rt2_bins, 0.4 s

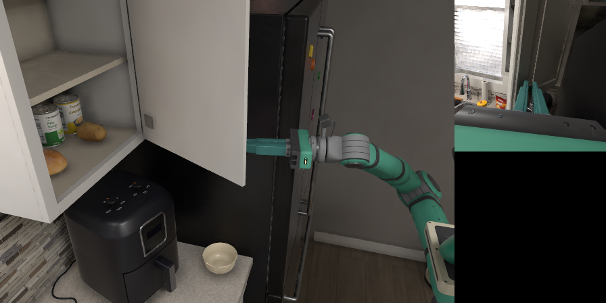R 217 543 583, -19 98 0, 98 19 0, 11. Camera -597 334 1019, 84 26 -47, 29 -96 0

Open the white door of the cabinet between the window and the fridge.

0 200 112 128 128 128 116 255
